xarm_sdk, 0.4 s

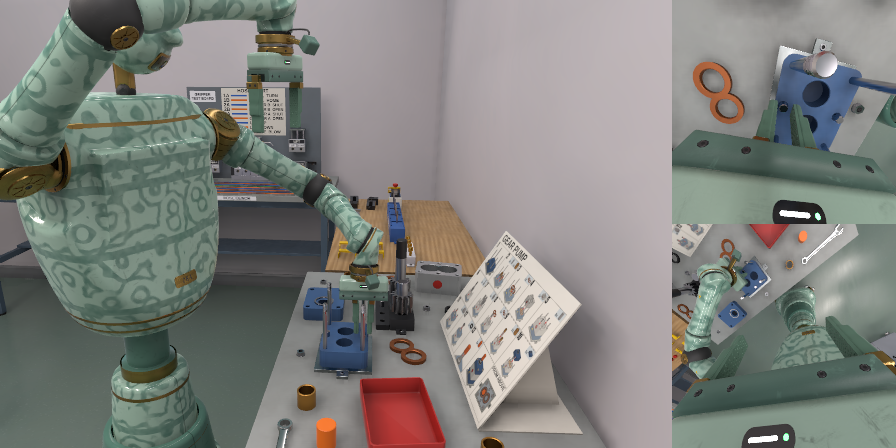R 343 68 551, 0 0 -100, 0 -100 0, 110. L 446 243 72, 6 -14 -99, -92 -40 0, 19. Base. Camera 855 -677 621, -45 85 -28, 89 46 0
right.set_servo_cartesian([342.6, 68.5, 550.9, 180.0, 0.1, 0.0])
right.set_gripper_position(850)
left.set_servo_cartesian([445.6, 243.4, 71.8, -180.0, -8.6, -66.5])
left.set_gripper_position(151)
base.move(0.0, 0.0, 0.0)

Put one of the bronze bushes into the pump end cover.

right.set_servo_cartesian([342.0, 68.6, 551.1, 180.0, 0.1, 0.0])
left.set_servo_cartesian([442.9, 245.0, 162.5, -180.2, -6.9, -66.5])
